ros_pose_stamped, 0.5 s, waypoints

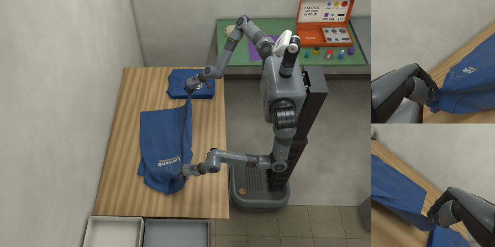R 545 -258 197, 18 1 -98, 98 2 18, 0, tips 15 40 124, 24 50 125, 6 52 125, -13 47 121. L 558 329 163, 32 0 -95, -95 -3 -32, 0, tips 16 -38 125, 24 -54 125, 6 -52 127, -13 -48 121. Base. Camera 443 1104 1758, 6 -58 -81, -100 -4 -5
right_pose: {position: {x: 0.5455, y: -0.2584, z: 0.1966}, orientation: {x: 0.697, y: 0.711, z: 0.066, w: 0.061}}
right_gripper: {position: 0.0000}
right_thumb: {thumb_x: 0.0153, thumb_y: 0.0403, thumb_z: 0.1240}
right_index: {index_x: 0.0238, index_y: 0.0504, index_z: 0.1249}
right_middle: {middle_x: 0.0056, middle_y: 0.0520, middle_z: 0.1249}
right_ring: {ring_x: -0.0126, ring_y: 0.0475, ring_z: 0.1207}
left_pose: {position: {x: 0.5584, y: 0.3289, z: 0.1631}, orientation: {x: -0.707, y: 0.688, z: -0.116, w: 0.116}}
left_gripper: {position: 0.0000}
left_thumb: {thumb_x: 0.0161, thumb_y: -0.0377, thumb_z: 0.1245}
left_index: {index_x: 0.0241, index_y: -0.0537, index_z: 0.1253}
left_middle: {middle_x: 0.0056, middle_y: -0.0524, middle_z: 0.1268}
left_ring: {ring_x: -0.0126, ring_y: -0.0478, ring_z: 0.1213}
base: {forward: 0.0000, left: 0.0000, turn_left: 0.000}

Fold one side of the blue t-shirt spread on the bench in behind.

right_pose: {position: {x: 0.4777, y: -0.2595, z: 0.1319}, orientation: {x: 0.700, y: 0.714, z: 0.017, w: 0.012}}
right_thumb: {thumb_x: 0.0206, thumb_y: 0.0710, thumb_z: 0.1098}
right_index: {index_x: 0.0219, index_y: 0.0320, index_z: 0.1163}
right_middle: {middle_x: 0.0056, middle_y: 0.0421, middle_z: 0.1199}
right_ring: {ring_x: -0.0122, ring_y: 0.0475, ring_z: 0.1207}
left_pose: {position: {x: 0.5324, y: 0.3255, z: 0.1385}, orientation: {x: -0.708, y: 0.689, z: -0.108, w: 0.107}}
left_thumb: {thumb_x: 0.0211, thumb_y: -0.0700, thumb_z: 0.1099}
left_index: {index_x: 0.0230, index_y: -0.0350, index_z: 0.1166}
left_middle: {middle_x: 0.0056, middle_y: -0.0392, middle_z: 0.1199}
left_ring: {ring_x: -0.0131, ring_y: -0.0481, ring_z: 0.1213}
base: {forward: 0.0002, left: 0.0000, turn_left: 0.000}
